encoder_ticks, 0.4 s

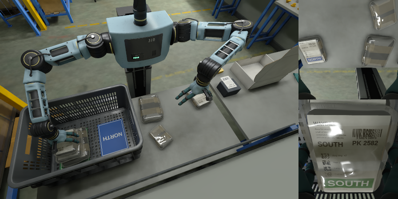R joints 77 89 -106 87 -89 61 -93, 368 -549 134, 0 -1 -100, 2 -100 1, 111, tips 19 -62 131, 19 65 131, -19 64 131, -19 -63 131. L joints 112 56 -104 120 -78 88 -27, 402 191 344, -1 0 -100, 0 -100 0, 112, tips 18 88 117, 19 -89 117, -19 -88 118, -19 89 117. Torso joints 777. Base. Camera 722 -161 966, -51 17 -84, 28 96 2
2926,3057,843,3037,1035,2746,993,111,19,-62,131,19,65,131,-19,64,131,-19,-63,131,3317,2687,862,3417,1164,3044,1736,112,18,88,117,19,-89,117,-19,-88,118,-19,89,117,777,0,0,2048

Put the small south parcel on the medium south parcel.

2930,3063,848,3042,1036,2755,990,112,19,-67,130,19,70,129,-19,69,129,-19,-68,130,3317,2687,862,3418,1165,3045,1736,112,18,88,117,19,-89,117,-19,-89,117,-19,89,117,777,0,0,2048
